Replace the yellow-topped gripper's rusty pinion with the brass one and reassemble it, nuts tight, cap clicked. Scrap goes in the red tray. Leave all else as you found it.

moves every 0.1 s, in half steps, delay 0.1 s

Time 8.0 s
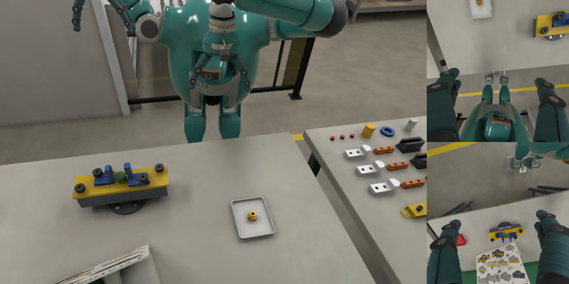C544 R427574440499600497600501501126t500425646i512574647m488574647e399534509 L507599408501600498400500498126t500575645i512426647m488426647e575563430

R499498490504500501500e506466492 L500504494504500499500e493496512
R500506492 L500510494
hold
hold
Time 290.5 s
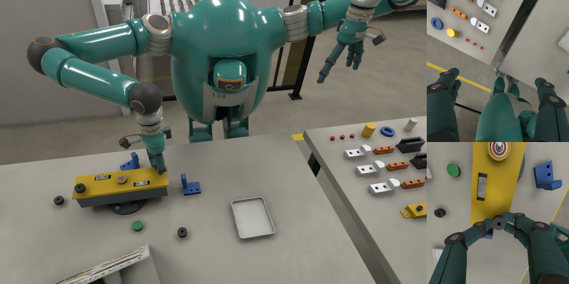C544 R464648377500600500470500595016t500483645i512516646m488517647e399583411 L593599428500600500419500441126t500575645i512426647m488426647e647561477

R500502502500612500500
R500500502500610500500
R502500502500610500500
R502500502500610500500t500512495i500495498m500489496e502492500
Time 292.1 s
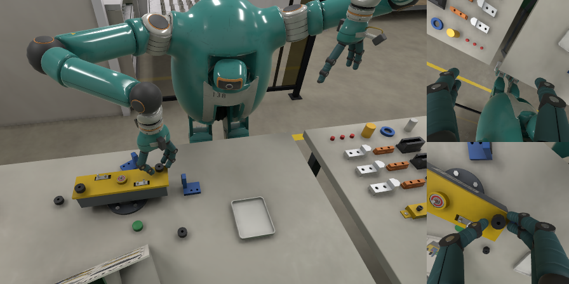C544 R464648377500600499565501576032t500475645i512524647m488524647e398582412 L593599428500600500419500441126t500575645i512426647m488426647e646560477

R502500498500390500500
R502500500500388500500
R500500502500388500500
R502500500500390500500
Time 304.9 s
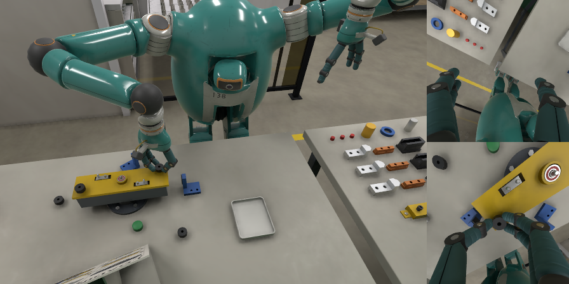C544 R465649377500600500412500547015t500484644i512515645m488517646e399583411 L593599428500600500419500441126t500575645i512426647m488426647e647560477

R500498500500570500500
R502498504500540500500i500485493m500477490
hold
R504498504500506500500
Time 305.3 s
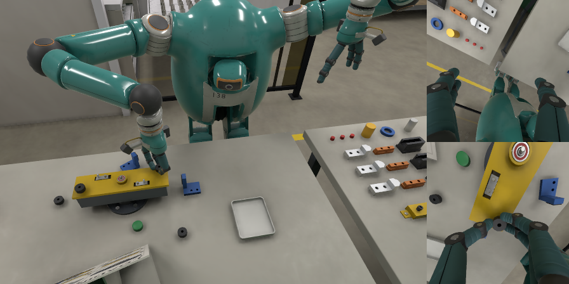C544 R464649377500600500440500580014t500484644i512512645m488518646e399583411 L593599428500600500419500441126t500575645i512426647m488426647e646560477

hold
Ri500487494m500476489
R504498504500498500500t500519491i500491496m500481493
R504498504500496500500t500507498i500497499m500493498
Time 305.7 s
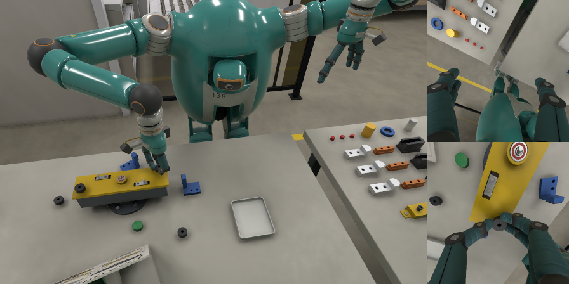C544 R464649377499600500441500581014t500484644i512512645m488518646e399583411 L593599428500600500419500441126t500575645i512426647m488426647e647560477

R504498504500494500500t500499500i500501500m500501500
R504498504500494498500t500498500i500502500m500502500
R504496504t500497500i500503500m500503500
R504476504500500500500t500496500i500504500m500503500
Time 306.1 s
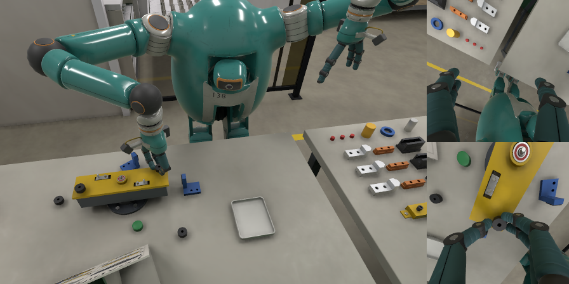C544 R464648377500600499438500578019t500482645i512514645m488521647e399583411 L593599428500600500419500441126t500575645i512426647m488426647e647560477

R502456500500504500500t500494500i500509500m500504500
R495450482500522500500i500509501m500502500
R485460465502542500500t500496501m500502500e508480497
R476480444504564502500t500497501i500504501m500502500
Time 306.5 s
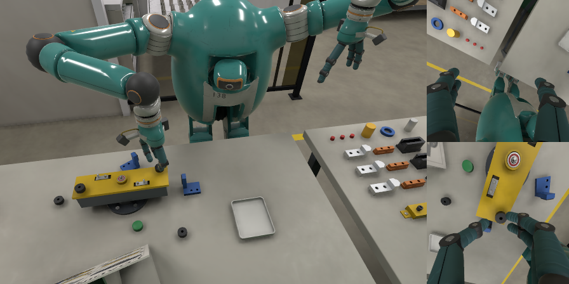C544 R464640374500600499448500585031t500476645i512523646m488524647e399581412 L593599428500600500419500441126t500575645i512426647m488426647e647560477

R471500428502584502500
R468516420502596500500
R466522416502600500500i500501500
R466540418502598500500
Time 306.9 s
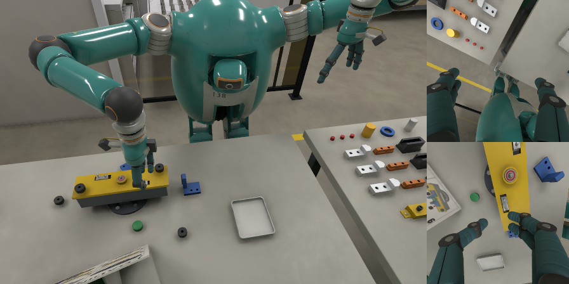C544 R457640359500600502509498600035t500474646i512525646m488526647e402581409 L593599428500600500419500442126t500575645i512426647m488426647e646560477

R471560426500590500500
R478574445500566500500
R485580465500542500500
R493568482498520500500
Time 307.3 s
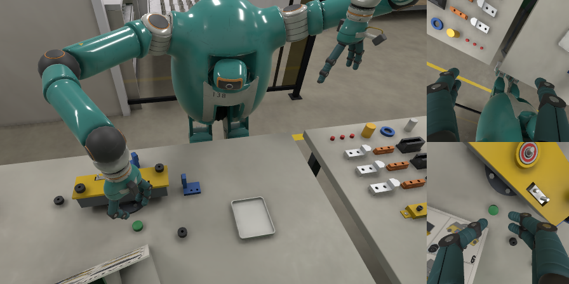C544 R451654345502600503562496579035t500474646i512526646m488526647e407587404 L593599428500600500419500441126t500575645i512426647m488426647e646560477

R497550492498508500500e504514496
R500526498
hold
hold
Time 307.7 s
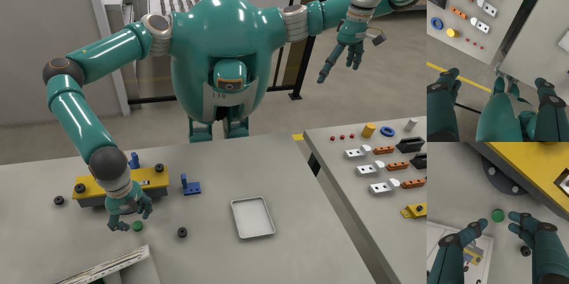C544 R451663343502600503567496574035t500474646i512526646m488526647e408592402 L593599428500600500419500441126t500575645i512426647m488426647e647561477

hold
R500516498
R500530498500498500500
R500536498
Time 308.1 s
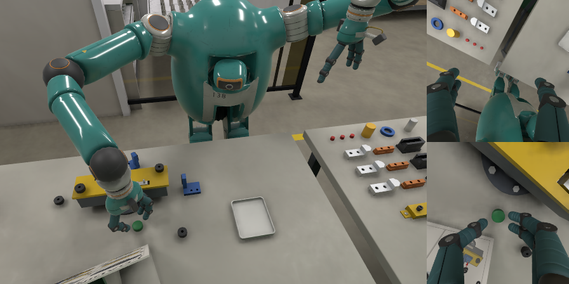C544 R451665343502600503567497575035t500474646i512526646m488526647e408592402 L593599428500600500419500441126t500575645i512426647m488426647e647560477

R500530500t500505500i500496500m500495500
R500518500t500511500i500488500m500488500
Rt500507498i500495499m500495499
Rt500516494i500488496m500488496
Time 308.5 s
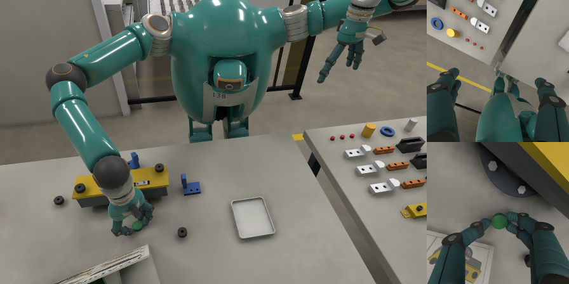C544 R451670343502600502566497575023t500480646i512520647m488519647e409595402 L593599428500600500419500441126t500575645i512426647m488426647e647560477

Rt500524489i500482493m500482493
Rt500525488i500480492m500480492
R500498500t500523489i500481493
R500490500i500481493
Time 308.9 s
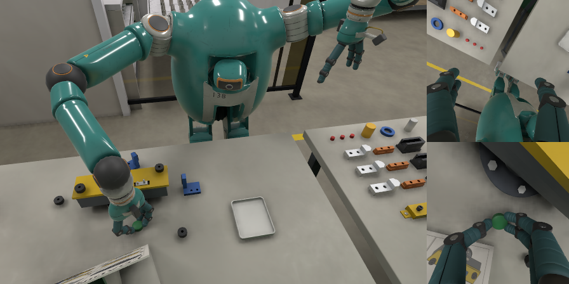C544 R451670343502600502566497575018t500483644i512518646m488518646e409595402 L593599428500600500419500441126t500575645i512426647m488426647e647560477

R500482500
R500474500
R500472500
R500482500
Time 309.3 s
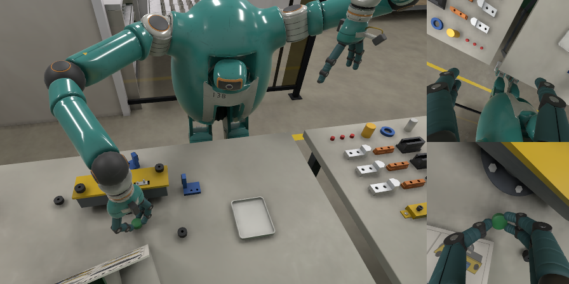C544 R451666343502600502566497575018t500483644i512518646m488518646e409594402 L593599428500600500419500441126t500575645i512426647m488426647e647560477

hold
hold
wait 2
R495476508500490500500
R489450521500478500500
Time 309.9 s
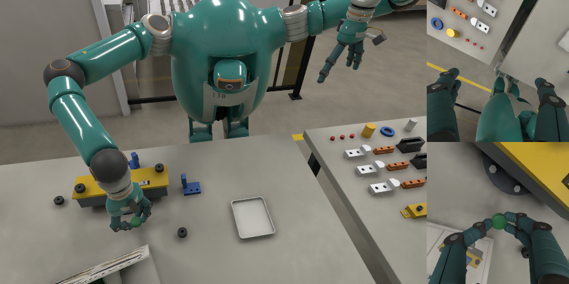C544 R451664343502600502566497575018t500483644i512518646m488518646e408593402 L593599428500600500419500441126t500575645i512426647m488426647e647560477

R481422540502460502500
R474408556502442502500
R470400562502434502500
R471406564504432502500
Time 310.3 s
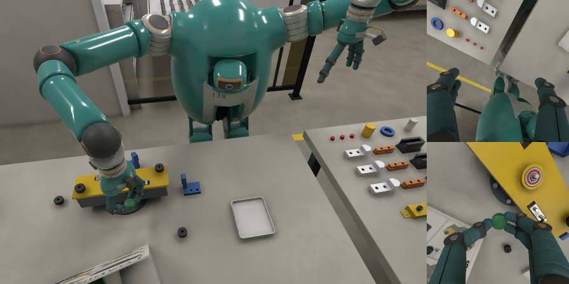C544 R447649351501600503542497591018t500483644i512518646m488518646e402585408 L593599428500600500419500441126t500575645i512426647m488426647e647560477

R472426560504436502500
R474454552504442502500
R479498542504456502500
R486536529502470502500
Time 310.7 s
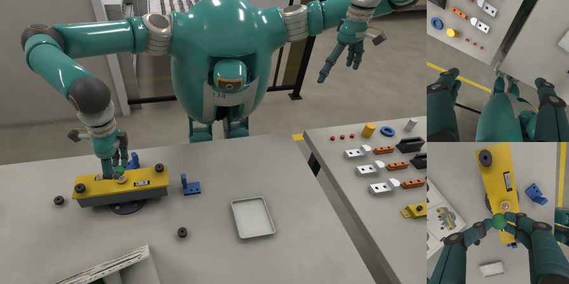C544 R441634364497600504496495600018t500483644i512518646m488518646e394577418 L593599428500600500419500441126t500575645i512426647m488426647e647560477

R493552515500484502500
R496546504500494500500
R500528500
hold
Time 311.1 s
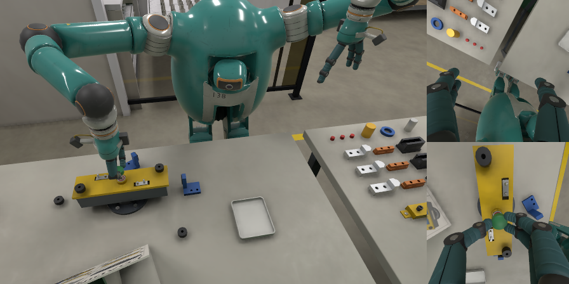C544 R439642368495600505482495598018t500483644i512518646m488518646e392578420 L593599428500600500419500441126t500575645i512426647m488426647e647560477

hold
hold
R500500498500500498500
R500502496
R500506498500500498500
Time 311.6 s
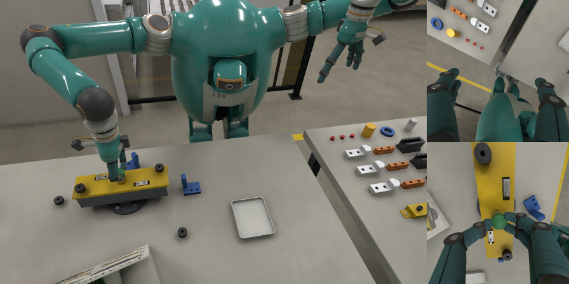C544 R439643368496600505482495598018t500483644i512518646m488518646e392579420 L593599428500600500419500441126t500575645i512426647m488426647e647560477

R502508500
R500508502
R500508500
R500508500
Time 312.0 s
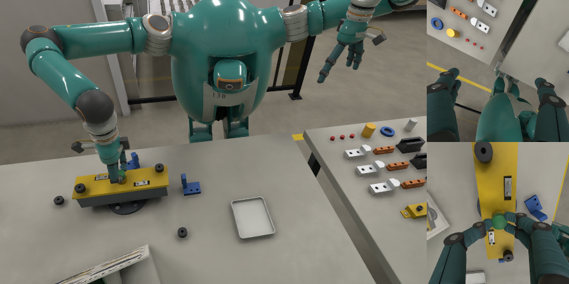C544 R439645367497600505482495598018t500483644i512518646m488518646e392579420 L593599428500600500419500441126t500575645i512426647m488426647e647560477

R500506500
R500514500
R500518498
R500512498
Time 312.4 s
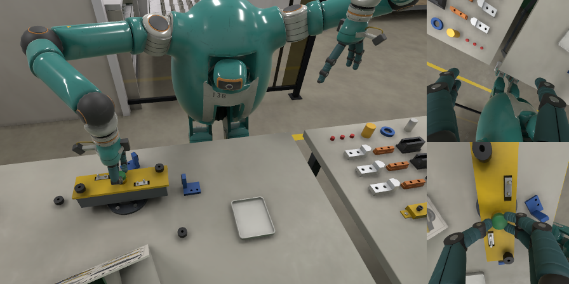C544 R439647367497600505482495598018t500483644i512518646m488518646e392580420 L593599428500600500419500441126t500575645i512426647m488426647e647560477

hold
hold
hold
R498504498t500522490i500480492
R498500498
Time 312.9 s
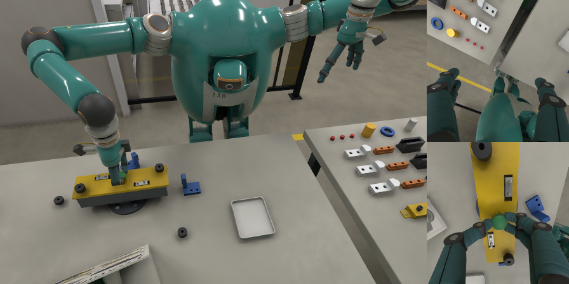C544 R439647367497600505482495598018t500483644i512518646m488518646e392580420 L593599428500600500419500441126t500575645i512426647m488426647e647560477

R500498498
R500496498
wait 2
R500500498t500521491
R500502498t500515494i500486495m500486495
Rt500505498i500495499m500495499
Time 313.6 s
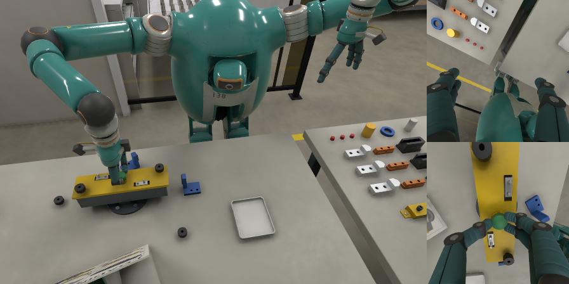C544 R439647368497600505481495598018t500483645i512518646m488518646e392580420 L593599428500600500419500441126t500575645i512426647m488426647e647560477

Rt500499500i500501500m500501500
Rt500498500i500502500m500502500
Rt500497500i500503500m500503500
Rt500496500i500503500m500503500
Rt500494500i500505500m500505500
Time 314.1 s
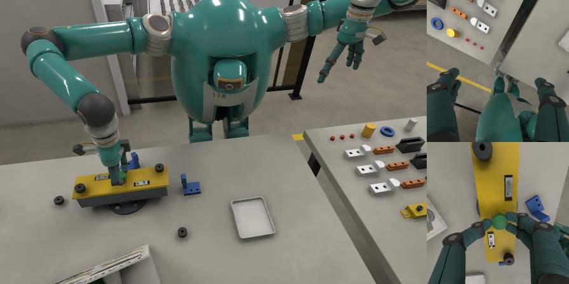C544 R439647367497600505482495598024t500481645i512521646m488521646e392580420 L593599428500600500419500441126t500575645i512426647m488426647e647560477

Ri500505500m500505500
Rt500496500i500502500m500503500
Rt500498501m500501500
R500496500
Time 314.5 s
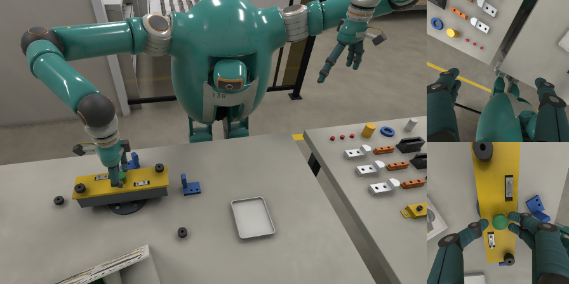C544 R439647367497600504482495598034t500475645i512526646m488526646e392580420 L593599428500600500419500441126t500575645i512426647m488426647e647560477

R500474500500498500500e500484504
R504448502500492500500t500495500i500504500m500504500
R514436503500474500500t500492500i500507500m500507500
R527444506500450500500
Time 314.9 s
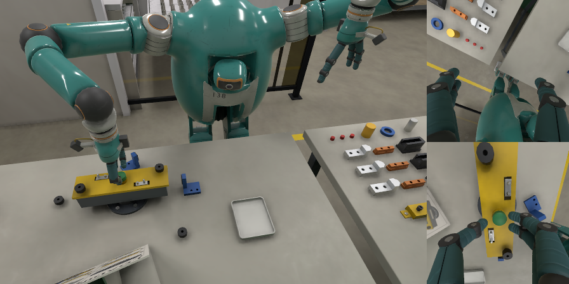C544 R439641367497600504479495598037t500473646i512526646m488527646e392577420 L593599428500600500419500441126t500575645i512426647m488426647e646560477

R541468507500422498500
R551494508500402498500
R557514510502390498500
R557522510502386498500e520514472
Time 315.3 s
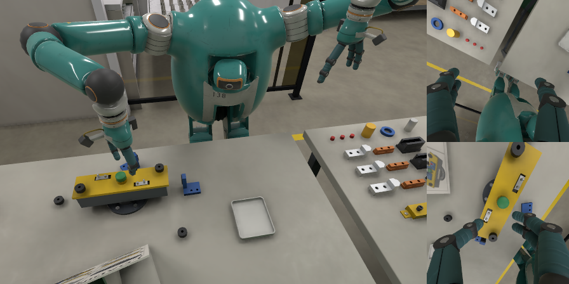C544 R448634369496600502432496573050t500466646i512533646m488533646e395577417 L593599428500600500419500441126t500575645i512426647m488426647e646560477

R557524510500386498500e522512472
R557524510500388498500e524514472
R557524510500388500500
R557524510502386498500
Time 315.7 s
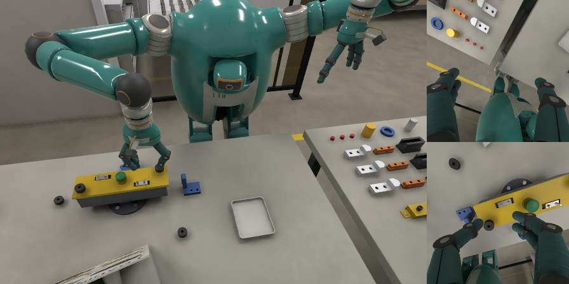C544 R460639371496600499400496497050t500466646i512533646m488533646e399580411 L593599428500600500419500441126t500575645i512426647m488426647e647561477

R557524510502386498500
R557522508502386498500
R557524508502388500500e534516471
R555524510500390500500
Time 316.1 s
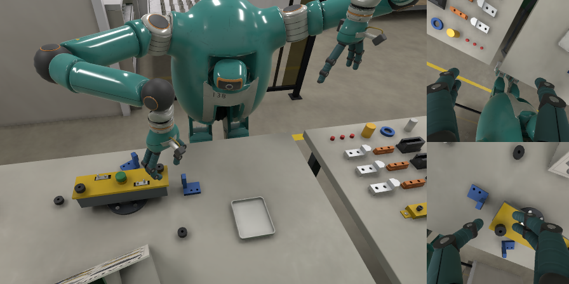C544 R472644373498600497436497423050t500466646i512533646m488533646e406585405 L593599428500600500419500441126t500575645i512426647m488426647e646560477

R549522508500402500500
R541524507502418500500
R528532504502444500500
R516538503500468500500
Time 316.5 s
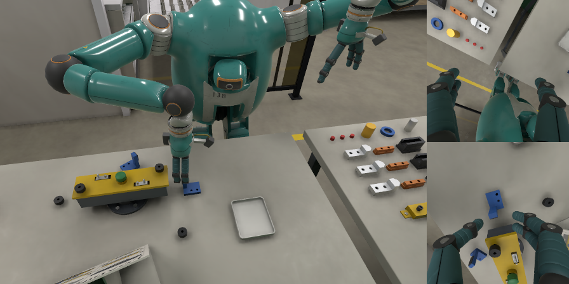C544 R483649375499600497504497400050t500466646i512533646m488533646e413589399 L593599428500600500419500441126t500575645i512426647m488426647e646560477

R506526502500486498500
hold
R500500500500500500500
R500500500
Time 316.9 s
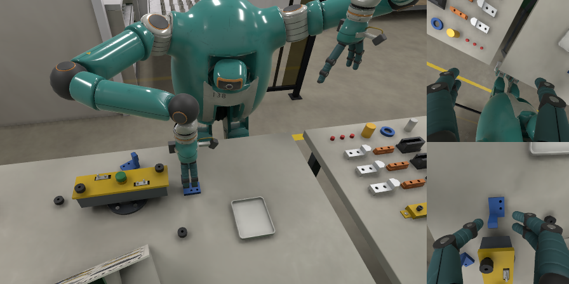C544 R485654375500600498519498402050t500466646i512533646m488533646e414592399 L593599428500600500419500441126t500575645i512426647m488426647e646560477

R500504500
R500520500
R500540500
R498554500
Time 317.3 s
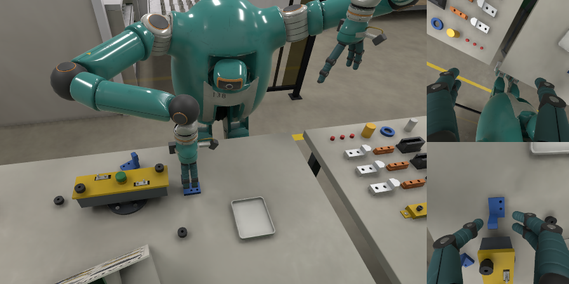C544 R485656375500600498519498402050t500466646i512533646m488533646e414593398 L593599428500600500419500441126t500575645i512426647m488426647e646560477

R498558500
R500554500
R500542500498502500500t500504500i500496500m500496500
R500524500t500512500i500488500m500488500
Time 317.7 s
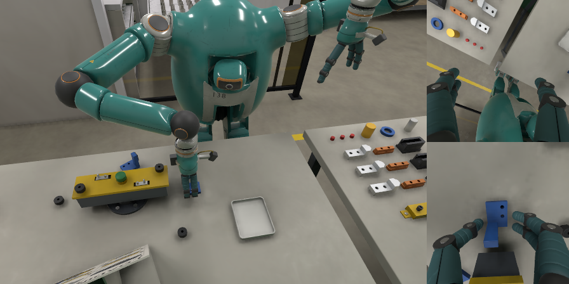C544 R485668375500600498519498402050t500466646i512533646m488533646e415599398 L593599428500600500419500441126t500575645i512426647m488426647e646560477

Rt500505499i500496500m500496500
R498508498500500500500t500513497i500492498m500492498
Rt500520494i500487496m500487496
Rt500521494i500486496m500486496
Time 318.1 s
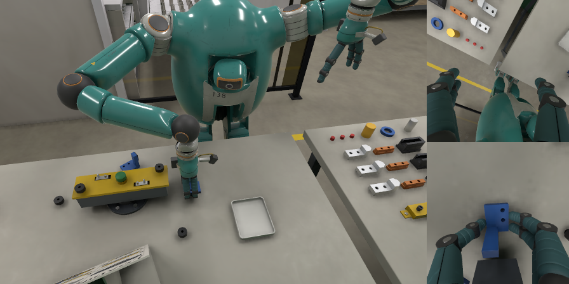C544 R485670375500600498518498402037t500472645i512526646m488526646e415600399 L593599428500600500419500441126t500575645i512426647m488426647e646560477

R500504498t500519494
R500496498
R500486498m500486496
R498472498i500486496
R500468500
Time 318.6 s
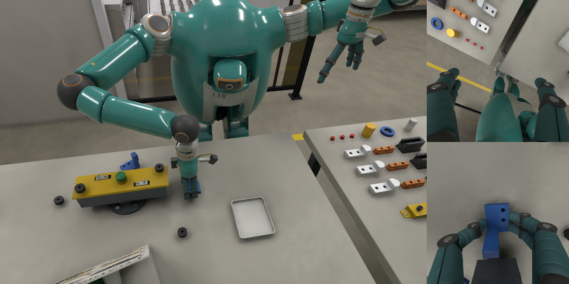C544 R485669375500600498518498402034t500474644i512525646m488525646e415600398 L593599428500600500419500441126t500575645i512426647m488426647e646560477

R500478500
R500492500
hold
hold
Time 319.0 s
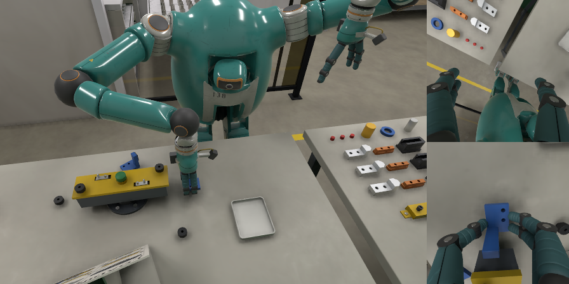C544 R485665375500600497518497402034t500474644i512525646m488525646e414598399 L593599428500600500419500441126t500575645i512426647m488426647e646560477

R500476500
R498446500
R488414497e486448505
R476394496
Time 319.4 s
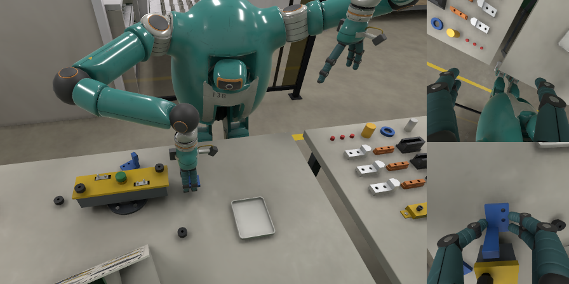C544 R485659375500600497518497402034t500474644i512525646m488525646e414595399 L593599428500600500419500441126t500575645i512426647m488426647e646560477

R457390491
R437396487
R412418482502500500500
R398444479
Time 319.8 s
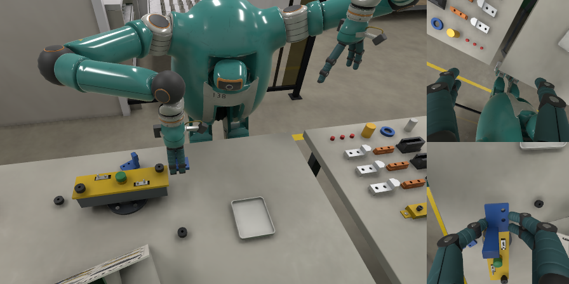C544 R476637373500600497518497402034t500474644i512525646m488525646e407582404 L593599428500600500419500441126t500575645i512426647m488426647e647561477

R400478479502500500500
R412510482
R435544487
R459564491
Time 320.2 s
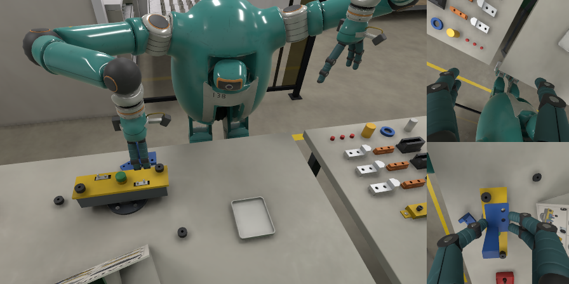C544 R455631369501600498518498402034t500474644i512525646m488525646e396578415 L593599428500600500419500441126t500575645i512426647m488426647e647561477

R479564493e491512509
R492552497
R498528500
hold
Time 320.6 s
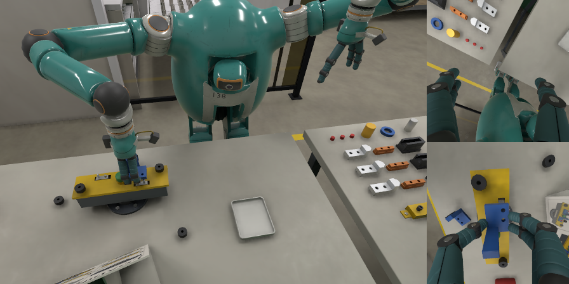C544 R449643367500600498518498402034t500474644i512525646m488525646e393581418 L593599428500600500419500441126t500575645i512426647m488426647e647560477

hold
hold
R500500498500502502500
R500502498
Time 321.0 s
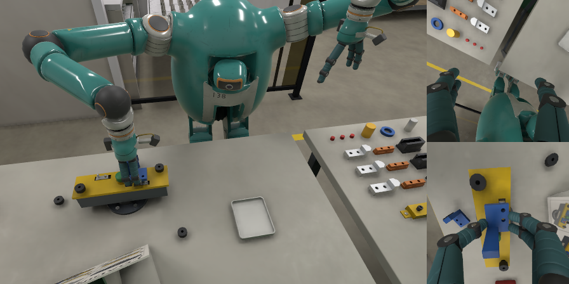C544 R449645368500600498518498402034t500474644i512525646m488525646e393581418 L593599428500600500419500441126t500575645i512426647m488426647e647561477

R500504498500500502500
R500506500
R500508500
R500510500
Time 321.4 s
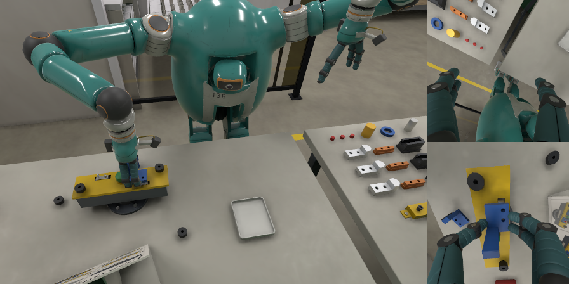C544 R449646367499600498517498402034t500474644i512525646m488525646e394582417 L593599428500600500419500441126t500575645i512426647m488426647e647561477

R500512500
R500512500
R500510500
R500506500
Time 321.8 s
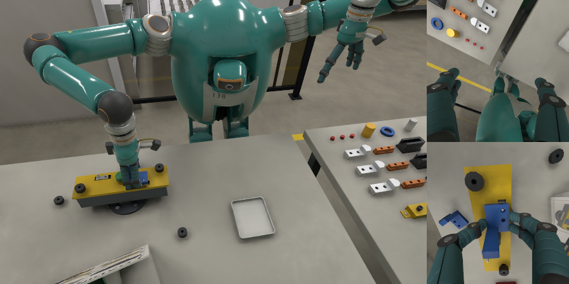C544 R449648367499600498517499402034t500474644i512525646m488525646e394583417 L593599428500600500419500441126t500575645i512426647m488426647e647561477

R500506500
R500506500
hold
hold
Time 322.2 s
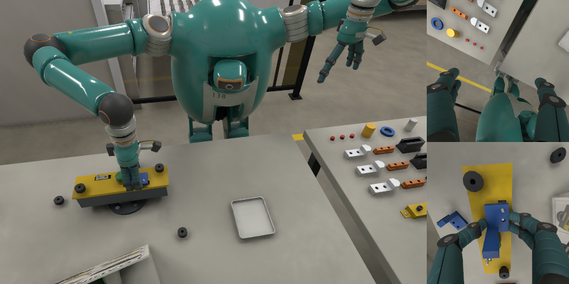C544 R449650367499600498517498402034t500474644i512525646m488525646e394583417 L593599428500600500419500441126t500575645i512426647m488426647e647561477

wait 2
Rt500514496i500490497m500490497
Rt500505499i500496499m500496499
Rt500499500i500501500m500501500
Rt500498500i500502500m500502500
Rt500497500i500503500m500503500
Rt500496500i500504500m500504500
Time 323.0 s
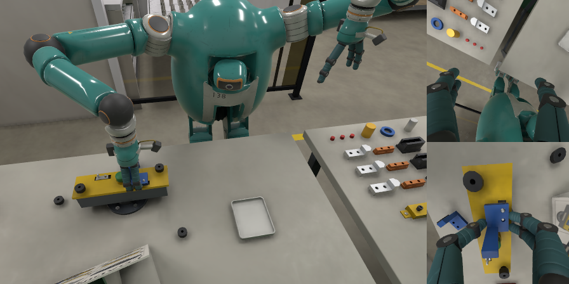C544 R449649367499600498517498402037t500472645i512526646m488526646e394583417 L593599428500600500419500441126t500575645i512426647m488426647e647561477

Rt500495500i500505500m500505500
hold
Ri500503501m500503501
hold
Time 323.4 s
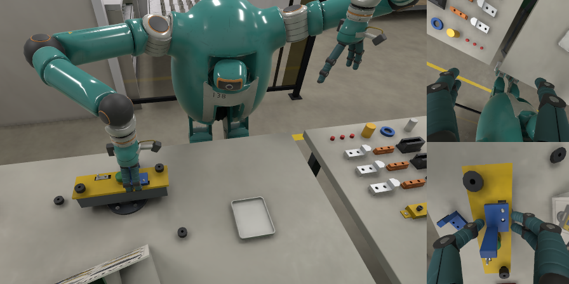C544 R449649367499600498517498402047t500467645i512531646m488531646e394583417 L593599428500600500419500441126t500575645i512426647m488426647e647561477

R500494500t500499501
R500472500500502500500
R500446502500506500500
R497422508500518500500
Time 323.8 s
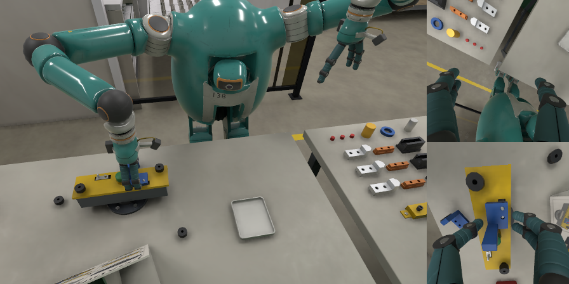C544 R449645367499600498516498401050t500466646i512533647m488533647e394583417 L593599428500600500419500441126t500575645i512426647m488426647e647561477

R493412517500536500500
R488430527500564500500
R487460535500586500500
R483492541500600500500
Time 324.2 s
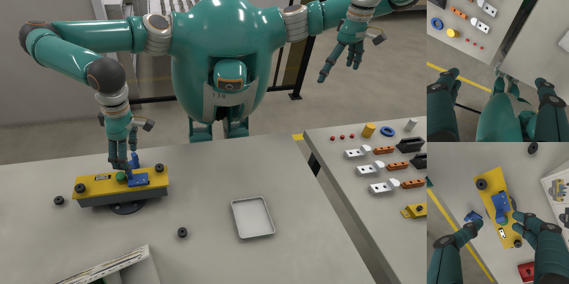C544 R447630372498600498480498402050t500466646i512533647m488533647e392576420 L593599428500600500419500441126t500575645i512426647m488426647e647560477

R481516543500608500500e479480540
R479534546500612500500
R479542546500612500500
R479550546500612500500
